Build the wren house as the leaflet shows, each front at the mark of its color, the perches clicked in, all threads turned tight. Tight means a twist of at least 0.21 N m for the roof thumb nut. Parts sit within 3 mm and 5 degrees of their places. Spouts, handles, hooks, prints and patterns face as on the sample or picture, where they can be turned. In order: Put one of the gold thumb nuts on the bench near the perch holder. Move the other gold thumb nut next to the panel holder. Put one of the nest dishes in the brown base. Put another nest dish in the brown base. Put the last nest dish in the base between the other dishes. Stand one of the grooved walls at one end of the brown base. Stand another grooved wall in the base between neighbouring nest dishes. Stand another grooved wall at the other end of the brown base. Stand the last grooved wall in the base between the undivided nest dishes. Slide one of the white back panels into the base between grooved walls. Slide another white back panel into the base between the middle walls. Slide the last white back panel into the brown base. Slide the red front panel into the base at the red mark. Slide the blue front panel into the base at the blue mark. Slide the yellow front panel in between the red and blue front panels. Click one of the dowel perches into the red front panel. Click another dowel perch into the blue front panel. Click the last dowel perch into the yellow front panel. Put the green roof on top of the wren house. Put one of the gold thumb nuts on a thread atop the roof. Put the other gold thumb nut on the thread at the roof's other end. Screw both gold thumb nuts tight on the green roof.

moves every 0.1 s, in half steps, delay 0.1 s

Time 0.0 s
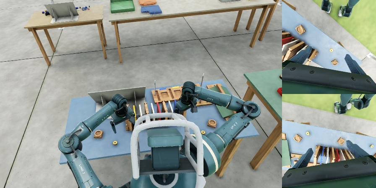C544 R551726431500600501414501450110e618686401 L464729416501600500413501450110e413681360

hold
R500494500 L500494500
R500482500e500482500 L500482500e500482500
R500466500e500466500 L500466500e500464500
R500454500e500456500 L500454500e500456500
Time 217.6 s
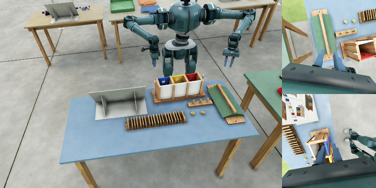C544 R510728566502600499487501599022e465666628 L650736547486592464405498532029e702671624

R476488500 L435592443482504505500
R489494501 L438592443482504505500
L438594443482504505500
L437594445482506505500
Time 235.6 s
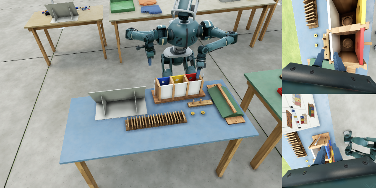C544 R505726567501600499486501599024e468692629 L597752544480590461509542590030e673703606

L508514451515466534500
L507512453515466534500
L507512453514468536500
L508512451514466536500
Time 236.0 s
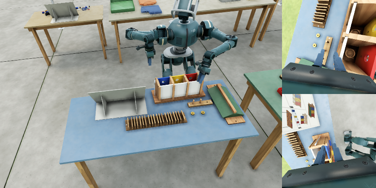C544 R505726567501600499486501599024e468692629 L599755533465586464475529593030e674711605

L508512451515466537500
L506520454515466537500
L507532458512468535500
L506548466510476528500
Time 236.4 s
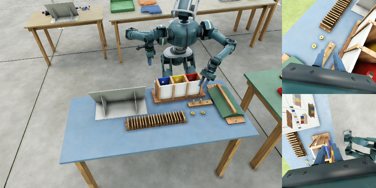C544 R505726567501600499486501599024e468692629 L601760523451579462447507584030e673720604

L504564474508484518500
L502582483503492508500
L502594491
L501598496
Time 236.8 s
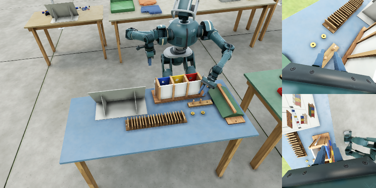C544 R505726567501600499486501599024e468692629 L602777519447576462440499580030e670730604

L501588498
L500566500
L500540500
L500520500
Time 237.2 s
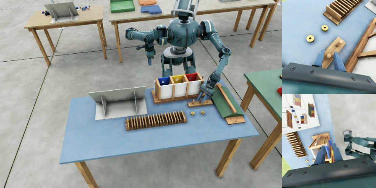C544 R505726566501600499486501599024e468692629 L602792519448576461440499580030e667738605

L500510500
hold
hold
hold
L500498500500500500470
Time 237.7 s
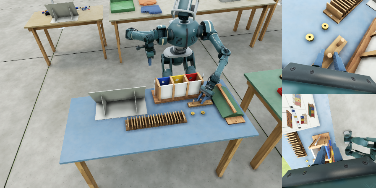C544 R505726567501600499486501599024e468692629 L602793519448576461440499580030e666739605

hold
hold
hold
hold
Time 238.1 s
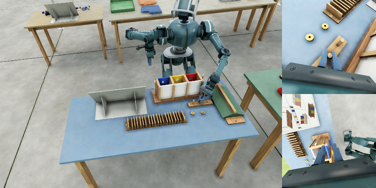C544 R505726567501600499486501599024e468692629 L602793519448576461440499580012e667739605

hold
L500492500
L500474500
L500448500
L502424501
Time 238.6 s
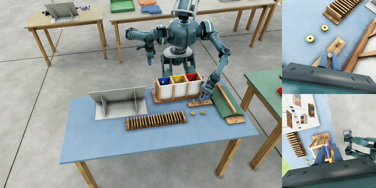C544 R505726566501600499486501599024e468692629 L602787519448576461440499580012e668736605

L500414503498502499500e518448495
L498422506497506495500
L498440509493514483500
L498454511488526474500
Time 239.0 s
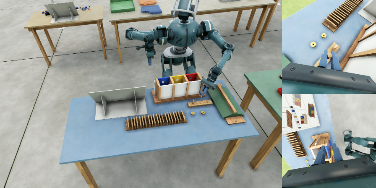C544 R505726567501600499486501599024e468692629 L602770520450578462445506583012e671725604

L497468513487532467500
L498480514486532464500
L498486514485532466500
L498486514485534466500
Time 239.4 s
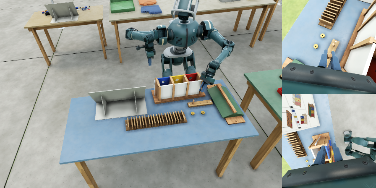C544 R505726567501600499486501599024e468692629 L601765523462585463470526592012e668718603

L498486514485532466500
L498488514485532466500
L498488514487532467500
L498486514488532465500
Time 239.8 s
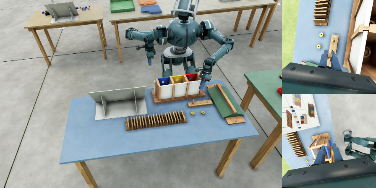C544 R505726567501600499486501599024e468692629 L601762526476589461502540591012e666712602

L497486513487530467500
L496488510487526472500
L499492507492520479500
L500494506496512486500
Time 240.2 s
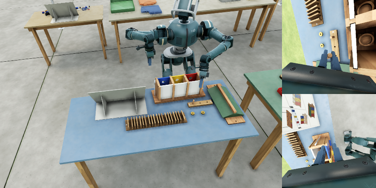C544 R505726567501600499486501599024e468692629 L600760529487589457529545584012e664707602

L500496503497508492500
L499498502
hold
L500500500500500500500
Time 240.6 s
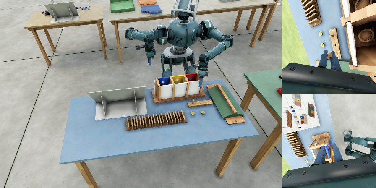C544 R505726567501600499486501599024e468692629 L600759529489589456534545582012e664707602

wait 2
B500499500
B500496500
B500491500
B500486500
B500482501
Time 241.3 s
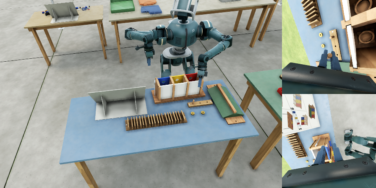C544 R501726566501600499486501599024e465692628 L597759529489589456534545582012e660707602

B500478501
B500474501
B500471501
B500468501
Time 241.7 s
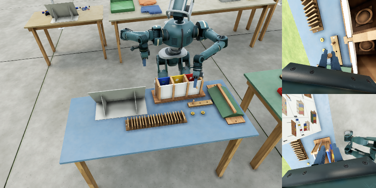C544 R491726565501600499486501599024e454692627 L586759528489589456534545583012e650707601

B500466500
B500464500
B501464501
B501463501
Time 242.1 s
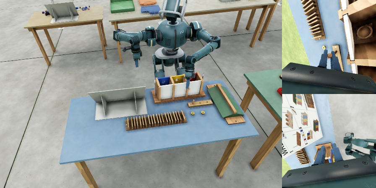C544 R475726563501600499486501599024e439692625 L571759526489589456534545583012e634707599

B500464501
B500464501
B500465501
B500468501
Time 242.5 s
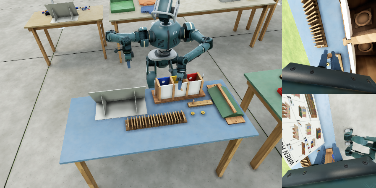C544 R460726561501600499486501599024e423692622 L556759524489589456534545583012e619707598

B500470501
B500473501
B500476500
B500480500
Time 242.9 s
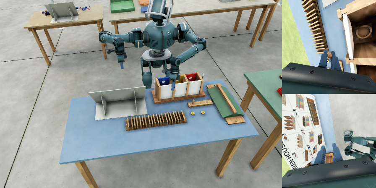C544 R448726559501600499485501599024e411692621 L544759522490589456533545583012e607707596

B500484501
B500488501
B500493500
hold
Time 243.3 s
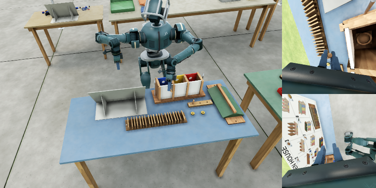C544 R442726558501600499485501599024e405692620 L538759522490589456533545583012e601707596

hold
hold
hold
R503502500500500500497 L500496500
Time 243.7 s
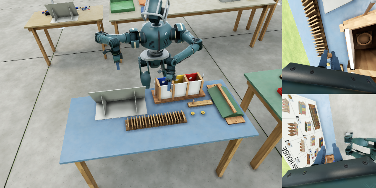C544 R443726558501600499485501599024e406692620 L539759522490589456533545583012e601707596

R520506502 L500480500
R544514501 L500462506498502499500
R575524502 L497454524495510490500
R602534502 L494456543493518481500
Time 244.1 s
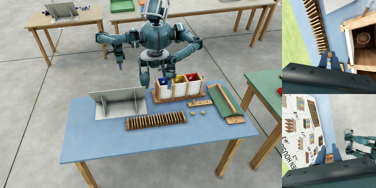C544 R452729558500600499485501599021e408691617 L538752524491589455538545581012e602703597

R615538503 L493474560488526471500
R615538503e552474453 L491490574486532464500
R616538504 L490498581485534463500
R616536504 L488498580485534463500
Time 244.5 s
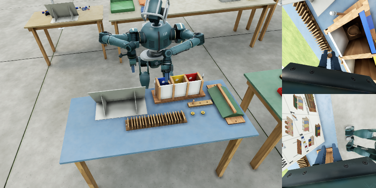C544 R478738559500600499485501599021e420686606 L536749540501584446565540564012e604694600

R616538504501502498500 L488498580485534463500
R616538501 L487498582486534461500
R619538501 L487498582486534461500
R618538502 L487500579485534463500
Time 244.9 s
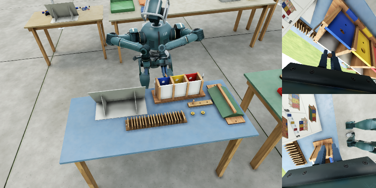C544 R504746560500600500486500599021e438685594 L534748558510575435589523540012e601686602

R616538504e597500463 L486510570485536463500
R615540503 L488524562486534464500
R605550499 L478544552490528475500e444496494
R500500500500500500500 L500500500500500500500e500500500
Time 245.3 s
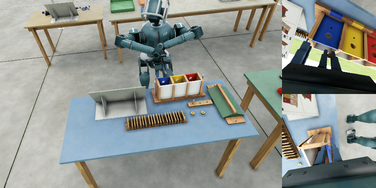C544 R527755561504600500483501598021e456688586 L533754571508567426598506516012e594683602

hold
hold
hold
hold
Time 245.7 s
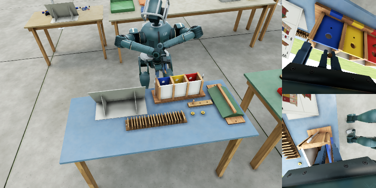C544 R520753561501600501481499598021e451686588 L536752567510568428597511523012e599683603

L501502498
L504508511
L504520525
L495544533500504497500
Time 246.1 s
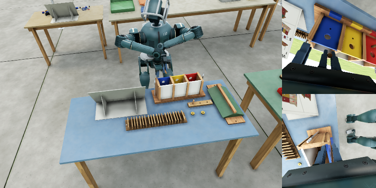C544 R520753561501600501482499598021e451686588 L537754570511569428596511524012e599684602

L487566533498508490500
L479574518498508487500
L475572504498510487500
L480556498499508492500
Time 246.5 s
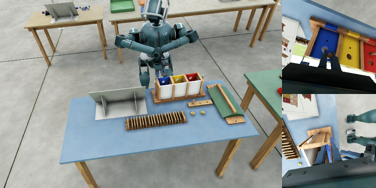C544 R519753561501600501482500598021e451686588 L532769574512566426598502518012e587692597

L487534499498504496500
L493518499498502499500
R500498500
R504490498
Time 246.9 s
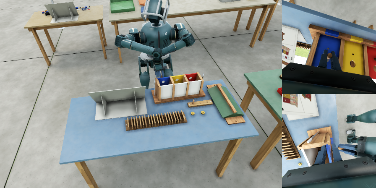C544 R519753561501600501482500598021e451686588 L531774574512565425599501516012e584695596

R514484499500502500500 L500500500
R543504500500506500500
R568532498499508502500
R559564499499506502500
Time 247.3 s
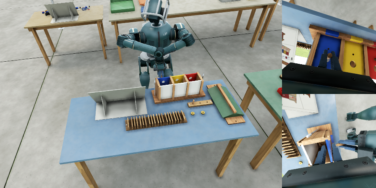C544 R528754561500600500485500599021e459687586 L531774574512565425599501516012e584695596

R535582499
R514584499498502499500
R506574500
R500552500
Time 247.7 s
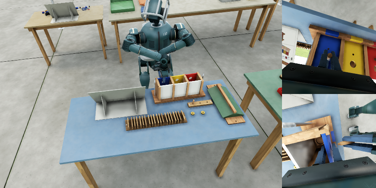C544 R533771560500600500487500599021e465695583 L531774574512566425599501516012e584695596

R499532502
R500516500
R500508500
hold
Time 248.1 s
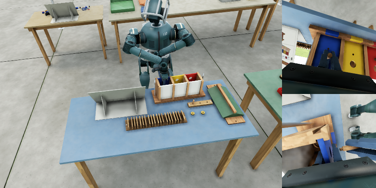C544 R533776560500600500487500599021e466697582 L531774574512566425599501516012e584695596

hold
R500500500500500500479
hold
hold
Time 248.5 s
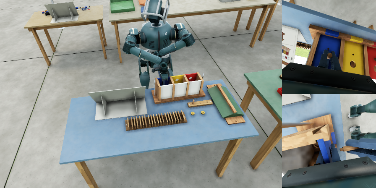C544 R533776560500600500487500599009e466697582 L531774574512566425599501516012e584695596

hold
hold
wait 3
L501516496500502497500
L502532491
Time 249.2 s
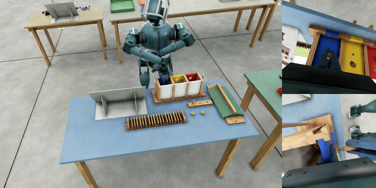C544 R533776561500600500487500599009e466697582 L531775574512565425599500515012e583696596

L502542489498502499500
L503542484498502499500
L503530481
L502514480
